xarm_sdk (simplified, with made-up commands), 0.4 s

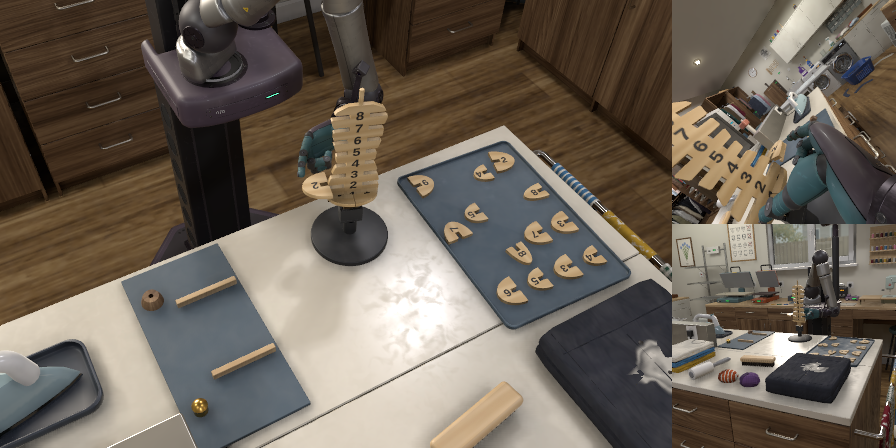R 450 68 1028, 96 -29 -6, -29 -96 7, 72, tips 15 -12 123, 15 105 124, 6 44 74, -10 40 66, -22 39 60. Base. Camera 1263 -399 1950, -57 33 -75, 49 87 1
arm.set_servo_cartesian([450.4, 67.7, 1028.4, 129.9, -84.8, 33.4])
arm.set_gripper_position(636)
arm.move_thumb(14.9, -12.5, 122.9)
arm.move_index(14.7, 105.1, 123.5)
arm.move_middle(6.2, 43.6, 74.0)
arm.move_ring(-9.7, 40.2, 65.8)
arm.move_little(-21.5, 39.0, 59.6)
base.move(0.0, 0.0, 0.0)

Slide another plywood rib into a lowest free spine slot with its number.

arm.set_servo_cartesian([460.1, 71.7, 1021.2, 118.0, -86.5, 45.7])
arm.set_gripper_position(633)
arm.move_thumb(14.9, -12.5, 123.3)
arm.move_index(14.7, 105.2, 123.5)
arm.move_middle(6.3, 43.6, 74.1)
arm.move_ring(-9.8, 40.1, 65.8)
arm.move_little(-21.8, 39.7, 59.4)
base.move(0.0, 0.1, 0.0)
